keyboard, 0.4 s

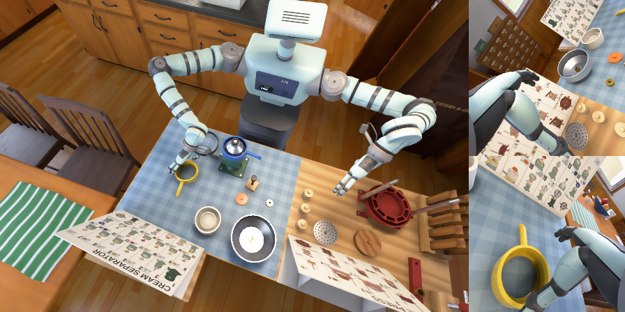R -196 877 407, 1 100 0, -79 0 -61, 81, tips 13 -29 90, 18 108 92, 4 109 92. L 388 630 256, 0 100 0, 68 0 73, 81, tips 13 30 90, 18 -108 91, 4 -109 93. Base. Camera 970, 3 88 47, 100 -3 0

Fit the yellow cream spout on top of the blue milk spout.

R> a4 f2 e17 x1
